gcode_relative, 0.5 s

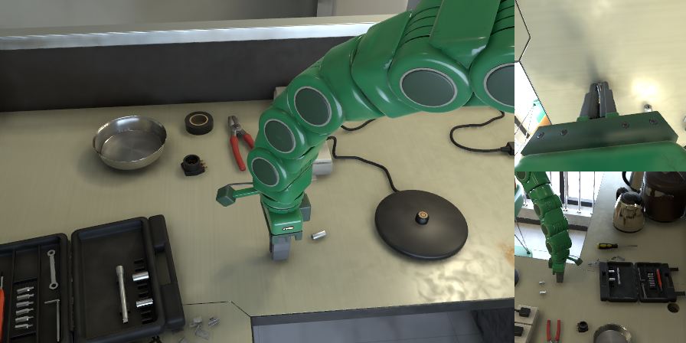R 476 545 14, 0 0 -100, 99 11 0, 8. Camera -129 637 759, 73 -6 -68, -8 -100 0

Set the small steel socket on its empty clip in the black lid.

G91 G1 X-1.7 Y3.1 Z28.1 A0.0 B0.0 C0.0 S6.1
